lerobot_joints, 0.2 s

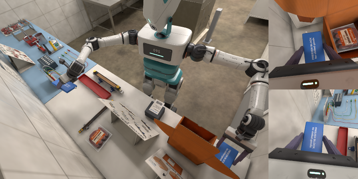R joints 97 47 -85 79 -136 106 115, 601 -493 318, 26 -69 -68, -95 -5 -31, 90. L joints 57 92 -70 88 -84 47 -23, 478 584 117, 49 -3 -87, -27 -96 -12, 90. Torso joints 384. Base. Camera 800 280 975, -46 -37 -81, -51 86 -11
{"right_j1.pos": 96.8, "right_j2.pos": 47.3, "right_j3.pos": -84.8, "right_j4.pos": 78.9, "right_j5.pos": -135.8, "right_j6.pos": 105.6, "right_j7.pos": 114.7, "right_grip.pos": 70, "left_j1.pos": 56.6, "left_j2.pos": 92.1, "left_j3.pos": -69.9, "left_j4.pos": 88.4, "left_j5.pos": -83.9, "left_j6.pos": 47.4, "left_j7.pos": -23.3, "left_grip.pos": 70, "t1.pos": 384.2, "forward.pos": 0.0, "left.pos": 0.0, "turn_left.pos": 0.0}

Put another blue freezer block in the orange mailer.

{"right_j1.pos": 99.9, "right_j2.pos": 46.3, "right_j3.pos": -87.2, "right_j4.pos": 87.0, "right_j5.pos": -133.1, "right_j6.pos": 107.0, "right_j7.pos": 115.0, "right_grip.pos": 62, "left_j1.pos": 56.2, "left_j2.pos": 103.5, "left_j3.pos": -69.8, "left_j4.pos": 102.4, "left_j5.pos": -88.2, "left_j6.pos": 41.3, "left_j7.pos": -17.4, "left_grip.pos": 62, "t1.pos": 386.9, "forward.pos": -0.2, "left.pos": 0.0, "turn_left.pos": 0.0}
